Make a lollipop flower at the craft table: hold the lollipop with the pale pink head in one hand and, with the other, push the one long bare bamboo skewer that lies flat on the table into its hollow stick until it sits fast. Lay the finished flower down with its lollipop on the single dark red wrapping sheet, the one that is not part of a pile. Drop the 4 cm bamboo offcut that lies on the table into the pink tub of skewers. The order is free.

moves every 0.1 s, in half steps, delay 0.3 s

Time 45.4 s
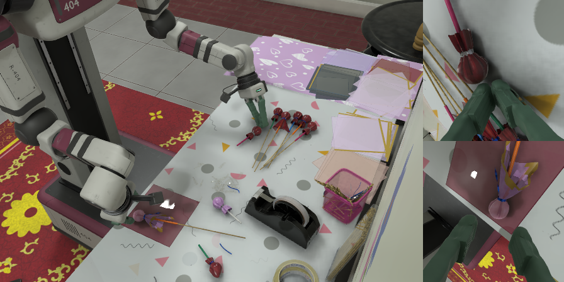C544 R441686390498589546473544414037e398634408 L527701473528584453457555572000e456633512

L486510512513510509500
L485510514513510509500
L486510512513512506500
L488510514514512508500
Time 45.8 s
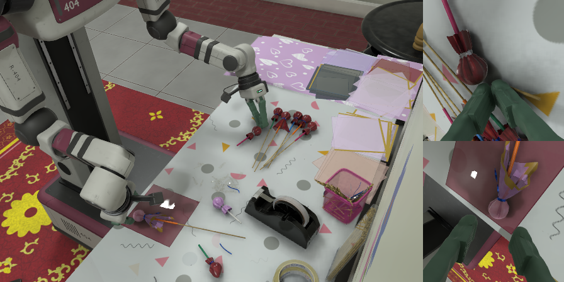C544 R441686390498589546473544414037e398634408 L526701473525587457458549576000e457633511

L488510514514510508500
L488510514514510508500
L488510514515512506500
L488510514514512505500
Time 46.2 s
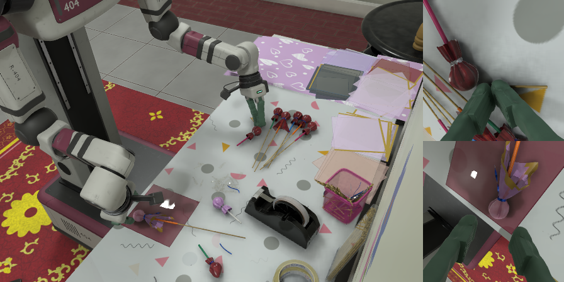C544 R441686390498589546473544414037e398634408 L524702475516592465463539584000e459633509

L488510514514510505500
L488510514515510506500
L488510514515512506500
L490510515514512505500
